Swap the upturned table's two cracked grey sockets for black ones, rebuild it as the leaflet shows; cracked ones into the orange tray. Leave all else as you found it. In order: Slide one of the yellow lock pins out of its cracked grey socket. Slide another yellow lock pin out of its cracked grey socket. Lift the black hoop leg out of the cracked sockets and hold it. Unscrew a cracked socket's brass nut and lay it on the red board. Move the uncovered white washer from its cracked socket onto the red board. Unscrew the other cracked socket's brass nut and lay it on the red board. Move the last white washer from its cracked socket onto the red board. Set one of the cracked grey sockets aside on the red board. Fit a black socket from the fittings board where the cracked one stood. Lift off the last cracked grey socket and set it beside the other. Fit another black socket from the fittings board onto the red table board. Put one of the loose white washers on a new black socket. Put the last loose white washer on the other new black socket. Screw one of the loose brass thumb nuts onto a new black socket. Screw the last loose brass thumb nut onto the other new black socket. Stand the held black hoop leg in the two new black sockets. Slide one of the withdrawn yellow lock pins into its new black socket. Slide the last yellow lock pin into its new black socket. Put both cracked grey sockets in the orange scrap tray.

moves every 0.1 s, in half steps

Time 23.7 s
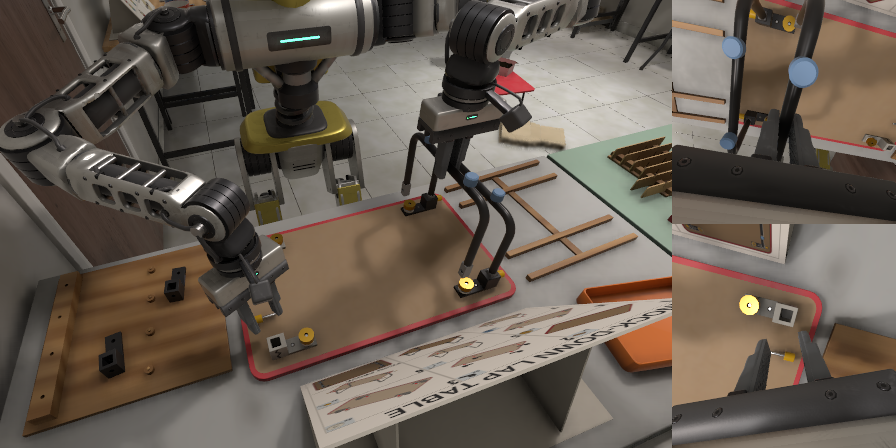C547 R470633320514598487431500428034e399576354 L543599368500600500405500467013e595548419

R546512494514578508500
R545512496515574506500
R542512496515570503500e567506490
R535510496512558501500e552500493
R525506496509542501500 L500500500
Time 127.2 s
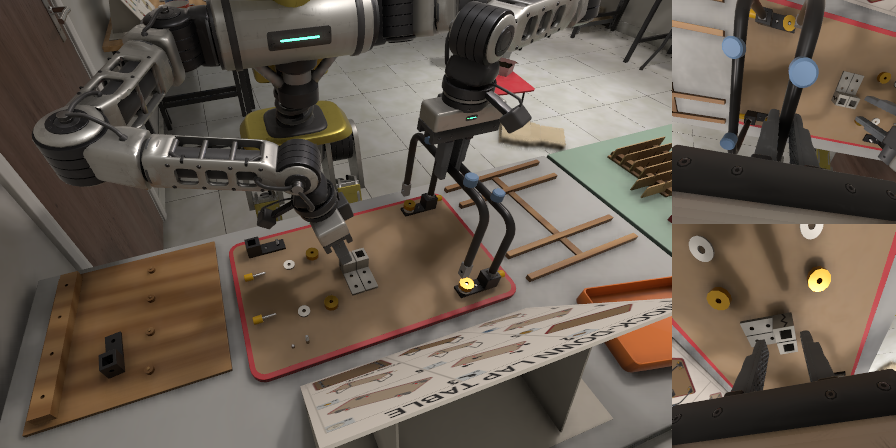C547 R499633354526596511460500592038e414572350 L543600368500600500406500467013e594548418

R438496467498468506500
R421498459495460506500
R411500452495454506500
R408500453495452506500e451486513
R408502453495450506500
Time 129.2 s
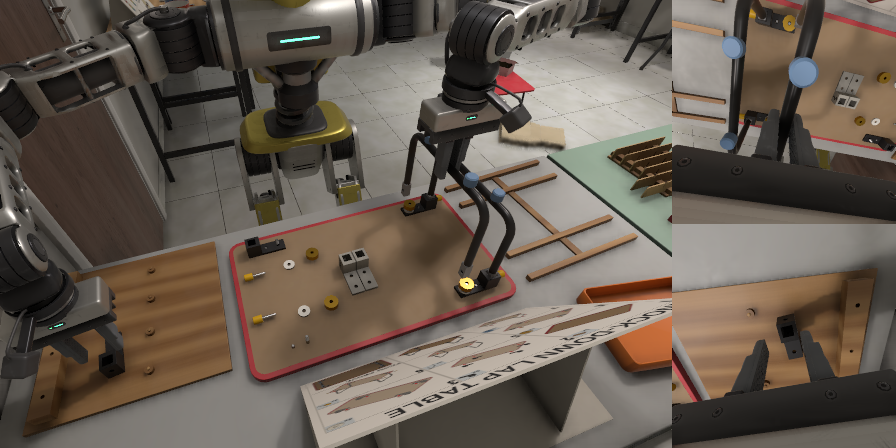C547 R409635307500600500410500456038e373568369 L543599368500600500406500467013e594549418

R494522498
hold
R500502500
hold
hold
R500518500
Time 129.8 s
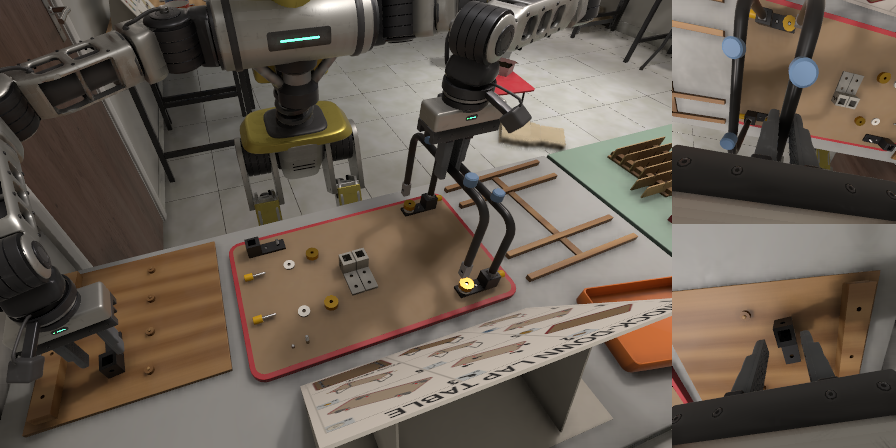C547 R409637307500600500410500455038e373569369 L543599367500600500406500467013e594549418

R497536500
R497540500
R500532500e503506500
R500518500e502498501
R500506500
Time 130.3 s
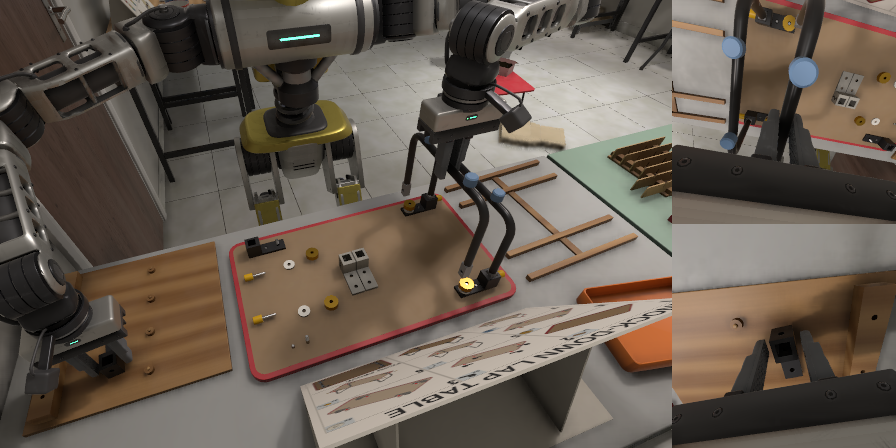C547 R408645307500600500410500456038e374571368 L543599367500600500405500467013e595548418

hold
hold
R500498500498500499462
hold
R500500500500500500500
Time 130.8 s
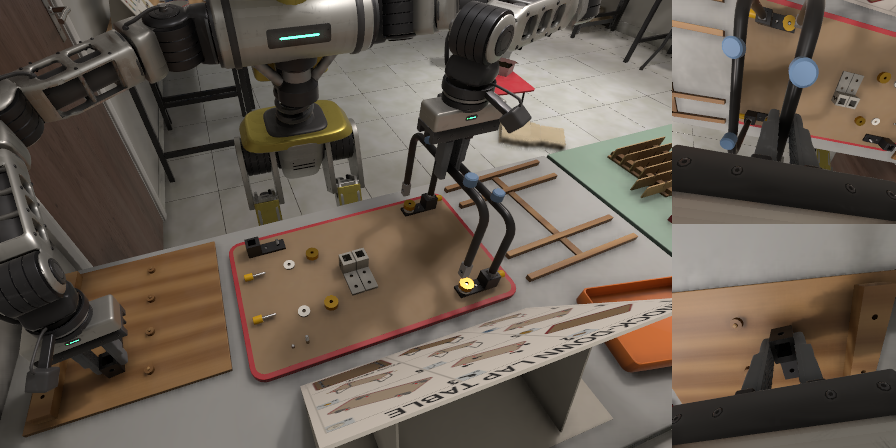C547 R408645308500600500410500455024e374571368 L543600368500600500406500467013e595548418

hold
R500496500
R500476500
R500454500
R502444501500502500500
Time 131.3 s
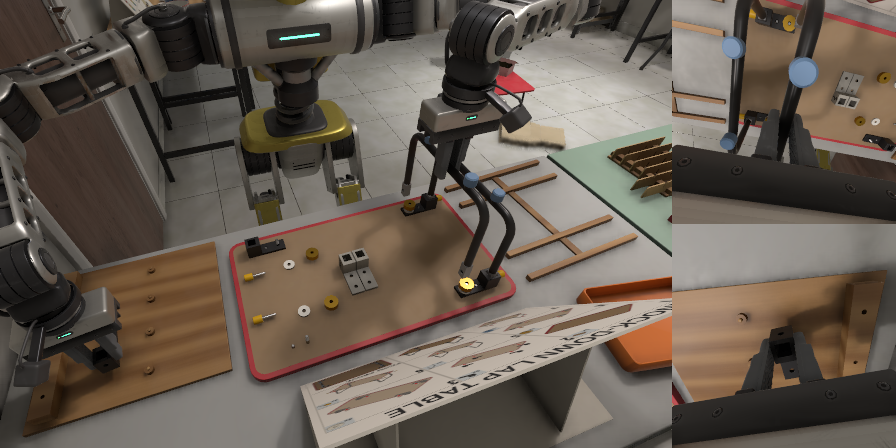C547 R408639307500600500410500456024e374569369 L543599367500600500406500467013e595548418

R509446501500506500500
R523464502500518500500
R540482502500530500500
R561494505500544500500
R576498508501556498500
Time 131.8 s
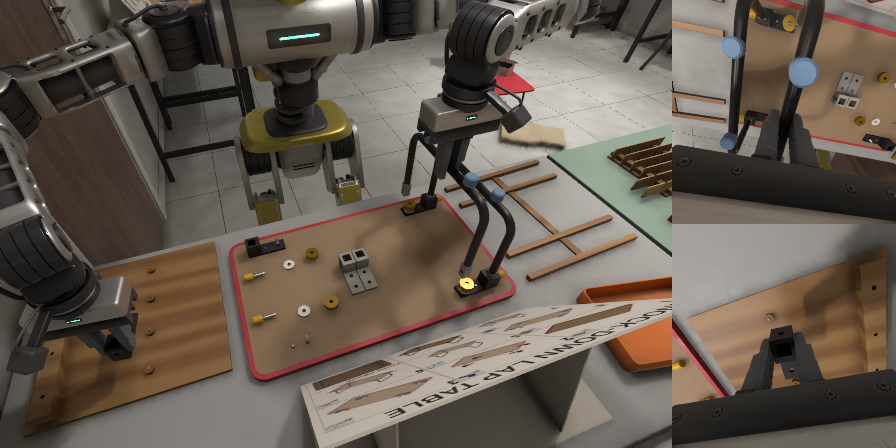C547 R419632308500600499402500482024e376567367 L543599367500600500406500467013e595548418

R583500509501562498500e537496470
R586500508500564500500
R588500508500564500500
R588500508500566500500
R586500508500566500500
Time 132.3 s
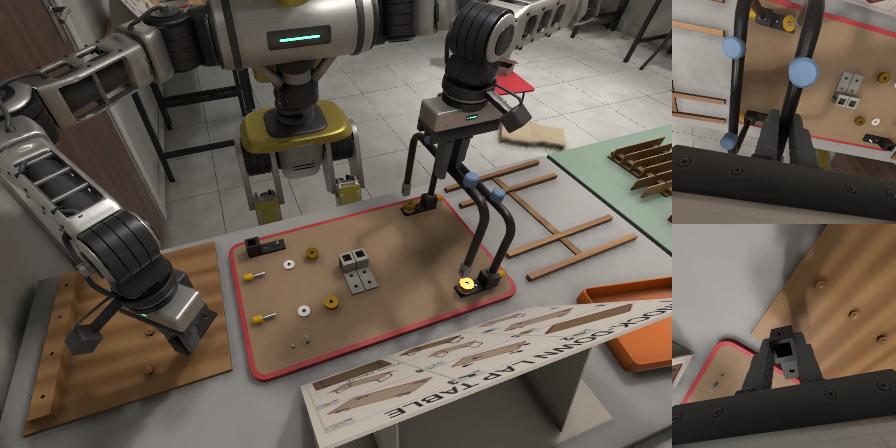C547 R443632311499600500409500542024e388567358 L543599367500600500406500467013e594548418

R587500509501566498500
R587500509500566497500
R586500508498566499500e562496476
R581500507500562500500
R574500507500556500500
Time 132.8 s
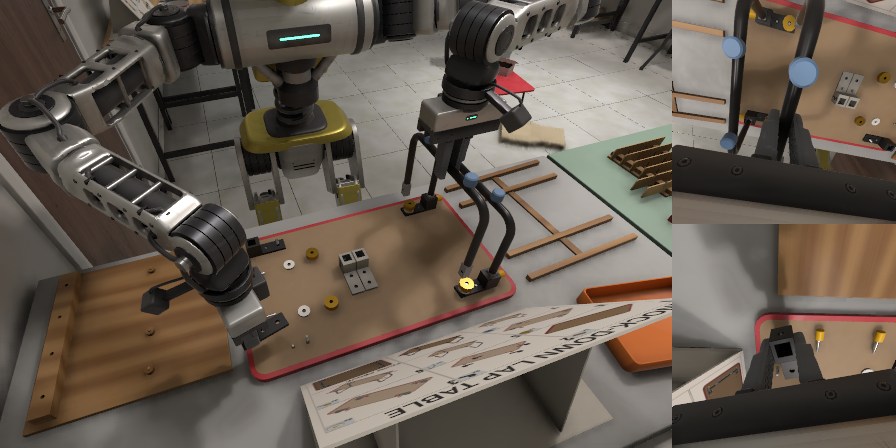C547 R466632313500600500449500586024e404568352 L543600368500600500406500467013e594548418

R558506505500544500500
R540512502498530499500
R520524503498516499500
R507530500500506500500
R502522501
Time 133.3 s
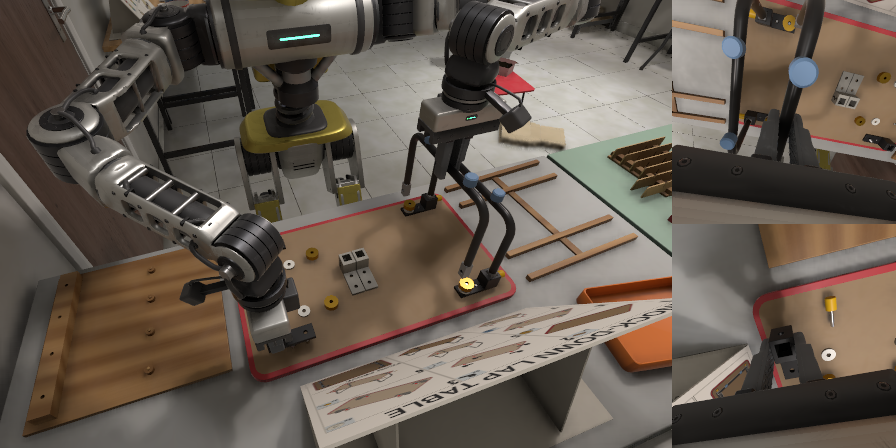C547 R474637313500600500467500594024e413571350 L543600368500600500405500467013e595548418

R500508500
hold
hold
R498502499
R500508497501498498500
R500512497
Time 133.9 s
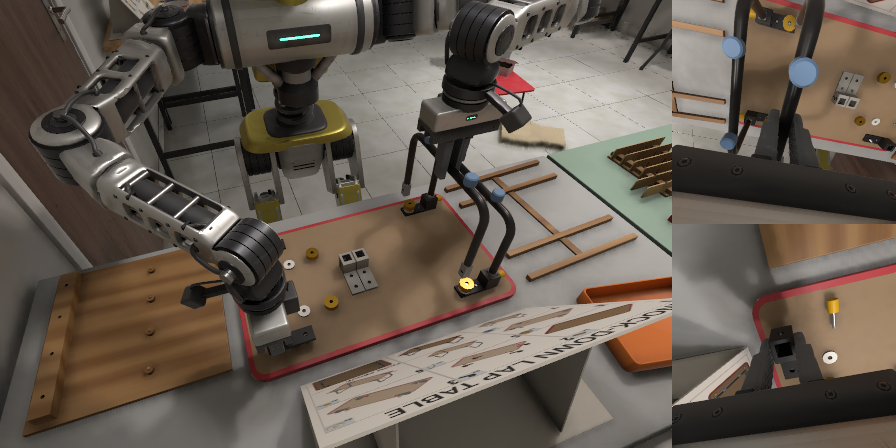C547 R474639313500600500466500594024e413572350 L543599368500600500406500467013e595548418

R500514500
R499520502
R499530502
R499536502
R500534503
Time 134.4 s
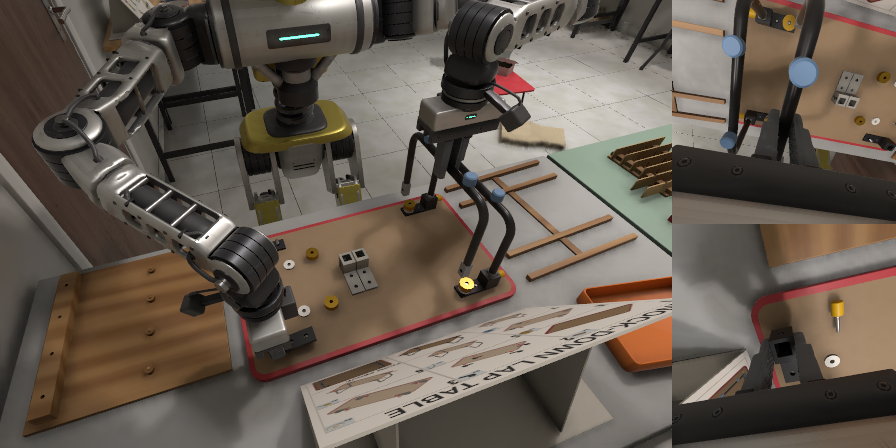C547 R474642313502600501466500594024e413574350 L543599368500600500405500467013e595548418

R500518500
hold
hold
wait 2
R498502499500498500500
hold
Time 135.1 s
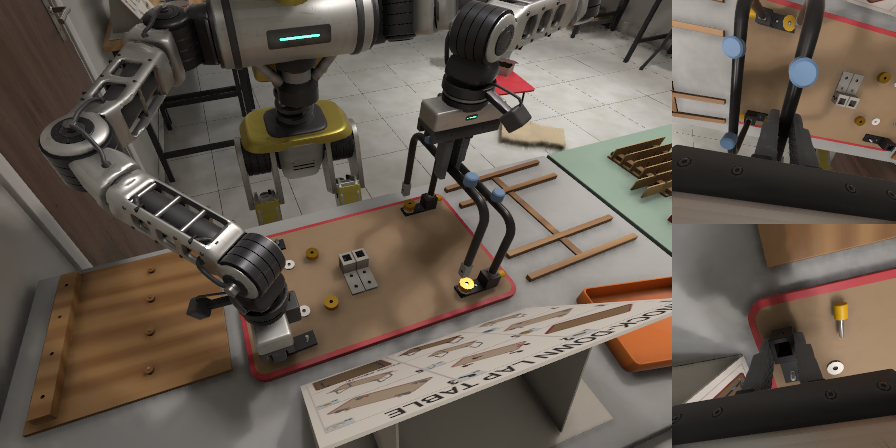C547 R474644313500600500465500594024e414575350 L543599368500600500406500467013e595548418

hold
R500502500500500500514
hold
hold
hold
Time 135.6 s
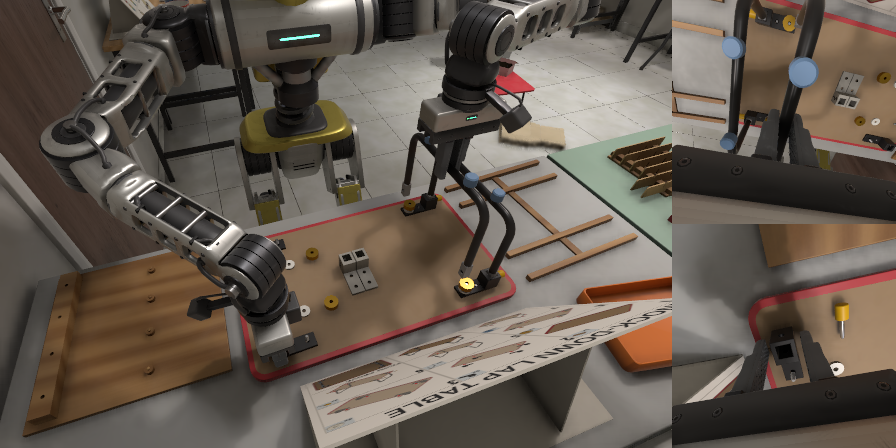C547 R474645313500600500465500594038e414575350 L543599367500600500406500467013e595548418

R500496500
R500480500
R502464504
R508464516
R515476531500502500500e496482499
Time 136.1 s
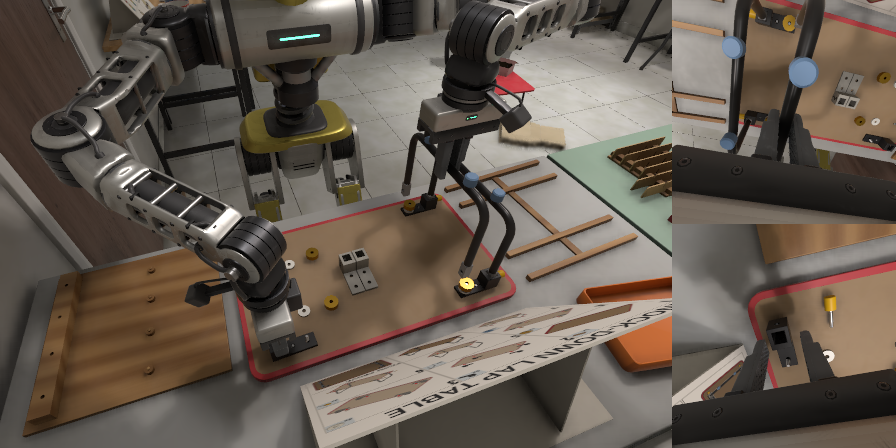C547 R475638315500600500465500594038e413573350 L543599367500600500406500467013e595548418

R524488552e498488499
R532496568e500496500
R532502565500502500500e508504499
R527506552e511500498
R516514532e508504499
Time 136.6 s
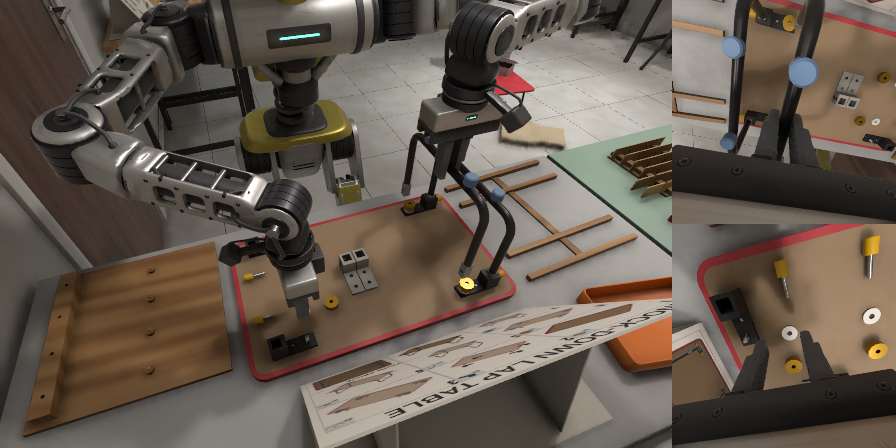C547 R482638331500600500467500594038e414571350 L543600368500600500406500467013e595548418

R508516516e504510501
R502512507
hold
R500502500
hold
R498504499
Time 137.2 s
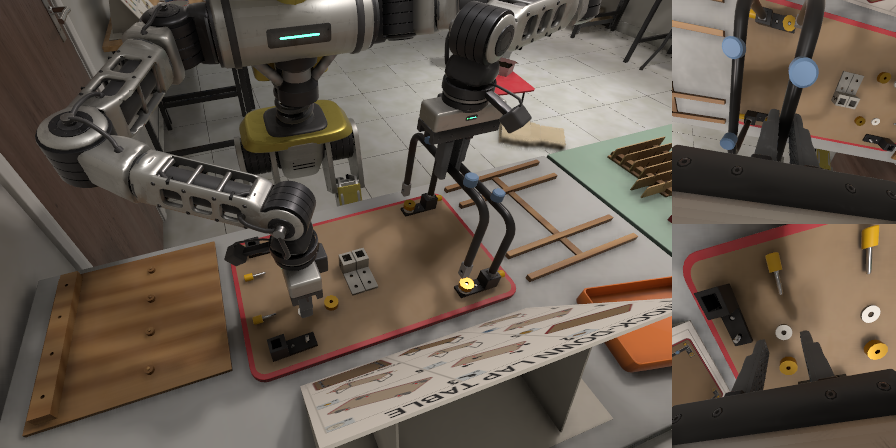C547 R483640332500600500467500594038e414573350 L543600368500600500406500467013e595548418

R498516499
R500530500
R502534501
R500528500
R500516500
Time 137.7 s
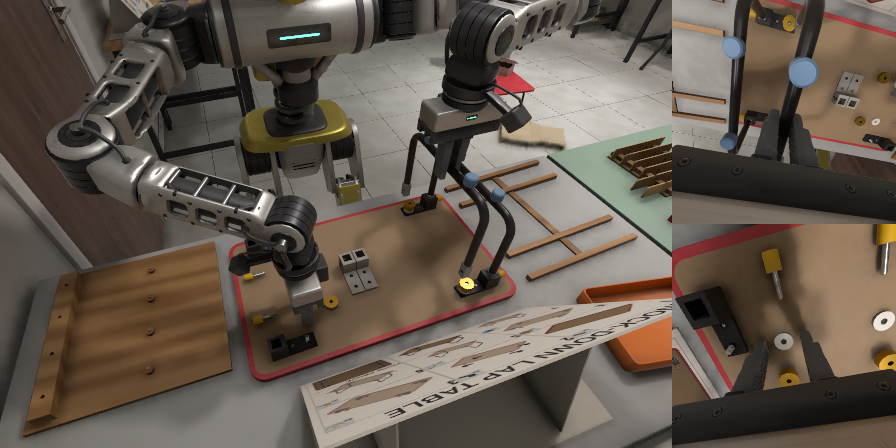C547 R483647332500600500467500594038e415576350 L543600368500600500406500467013e595548418

hold
hold
hold
R498500499500500500462
hold
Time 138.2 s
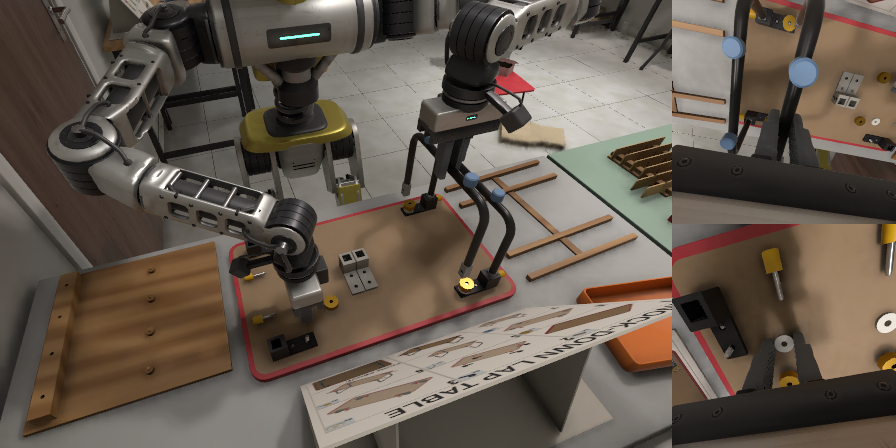C547 R483648332500600500467500594021e415576350 L543599368500600500406500467013e595548418

R500500500
hold
R500488500
R500466500
R501458491
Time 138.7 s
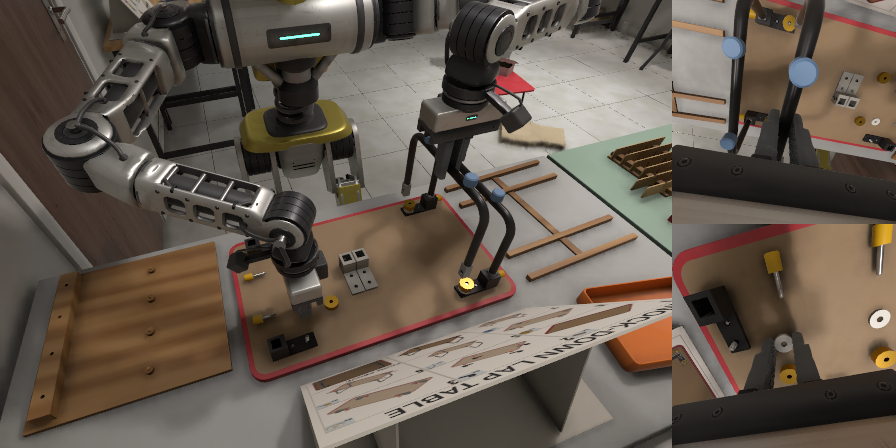C547 R483643331500600500467500594020e415575350 L543599368500600500406500467013e595548418

R503466475
R507480456
R512492439e530492497
R510502443e535496496
R506508462
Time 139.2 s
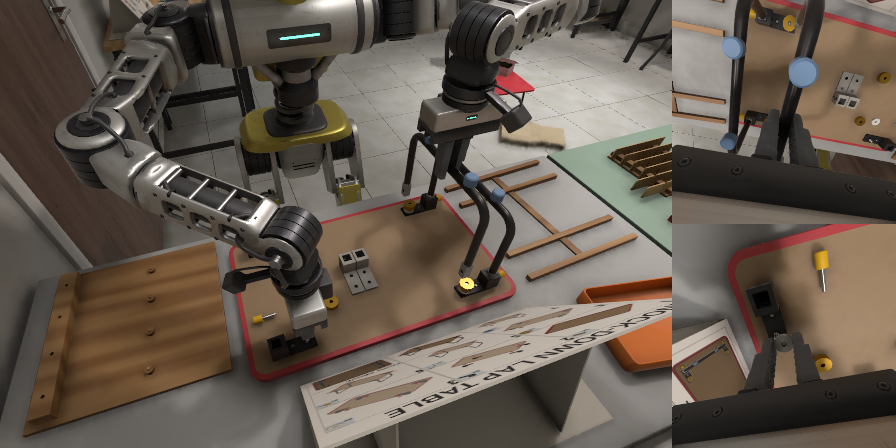C547 R485640319500600500467499594020e420573349 L543599367500600500406500467013e595548418

R503510482
R500506493
hold
R500500500
hold
R500504500
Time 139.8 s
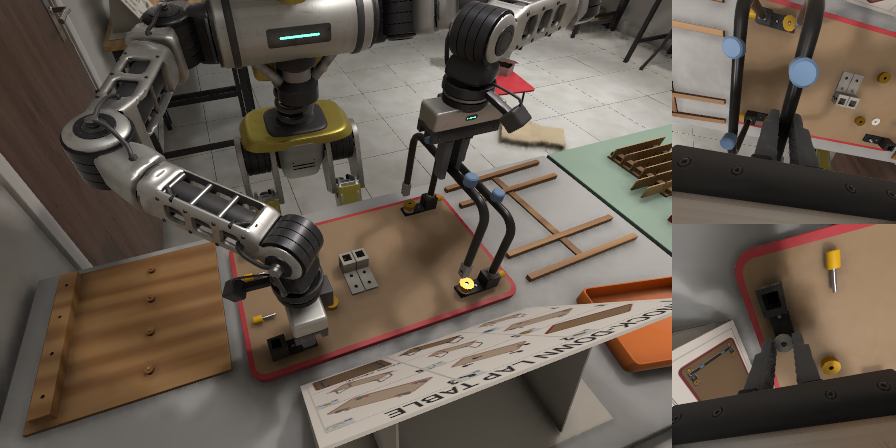C547 R485641317500600500467500594020e422573349 L543599368500600500406500467013e595548418

R500508500
R502514501
R502516501
R500518500
R498518499
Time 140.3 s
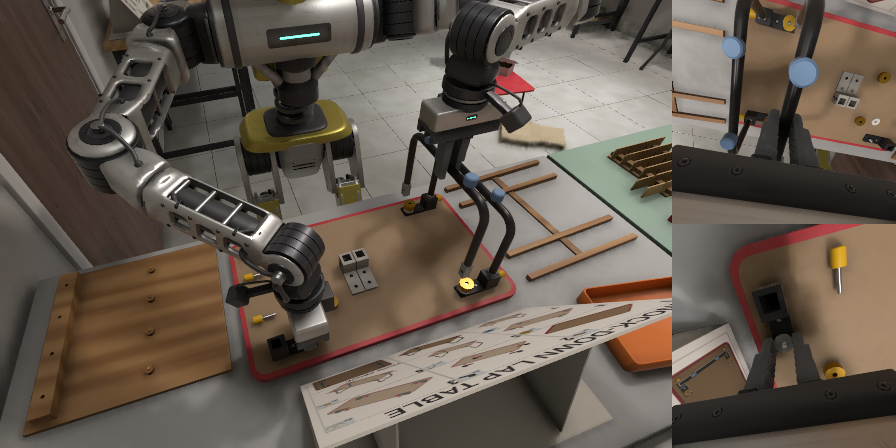C547 R485644317500600500467500594020e422575350 L543599368500600500406500467013e595548418

R500512500
R500504500
hold
hold
R500500500500500500514
hold
